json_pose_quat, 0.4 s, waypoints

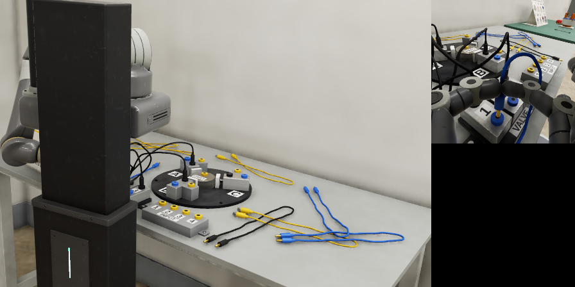R 169 123 108, 38 -92 -11, -92 -39 6, 0, tips 0 -14 158, 30 94 177, 0 8 160, -30 94 176. Base. Camera -1023 -729 636, 88 38 -30, 41 -91 6
{"arm": {"position": [0.169, 0.123, 0.108], "rotation": [0.386, 0.631, -0.396, 0.544], "gripper": 0.000, "thumb": [0.000, -0.014, 0.158], "index": [0.030, 0.094, 0.177], "middle": [0.000, 0.008, 0.160], "ring": [-0.030, 0.094, 0.176]}, "base": [0.000, 0.000, 0.000]}

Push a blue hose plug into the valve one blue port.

{"arm": {"position": [0.170, 0.120, 0.100], "rotation": [0.385, 0.631, -0.396, 0.545], "thumb": [0.000, -0.005, 0.153], "index": [0.030, 0.093, 0.177], "middle": [0.000, -0.006, 0.152], "ring": [-0.030, 0.094, 0.177]}}
